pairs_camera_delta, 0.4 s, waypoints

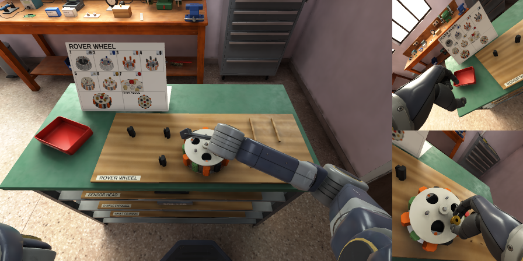R 76 62 636, 0 62 79, 23 -77 60, 19, tips 16 29 124, 24 64 125, 6 63 125, -10 40 65, -21 39 59. L -498 8 417, 0 62 79, 0 79 -62, 25, tips 15 -19 125, 15 -75 126, 6 -44 75, -10 -40 66, -21 -39 59. Base. Head 0 52. Camera 637, 0 -61 -79

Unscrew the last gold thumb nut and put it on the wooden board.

R: position x=+1 y=+1 z=+0 rotation rx=+0.0 ry=-31.5 rz=-40.3 grip=-17 thumb thumb_x=+1 thumb_y=+21 thumb_z=-7 index index_x=-2 index_y=-10 index_z=-3 middle middle_x=+0 middle_y=-9 middle_z=-4 ring ring_x=+0 ring_y=+0 ring_z=-4 little little_x=+1 little_y=+1 little_z=-4 | L: position x=+1 y=+0 z=-1 grip=+1 thumb thumb_x=+0 thumb_y=+0 thumb_z=+0 index index_x=+0 index_y=+0 index_z=+0 middle middle_x=+0 middle_y=+0 middle_z=+0 ring ring_x=+0 ring_y=+0 ring_z=+0 little little_x=+0 little_y=+0 little_z=+0 | base forward=+0 left=+0 turn_left=+0.0 | head pan=+0.1 tilt=+0.0
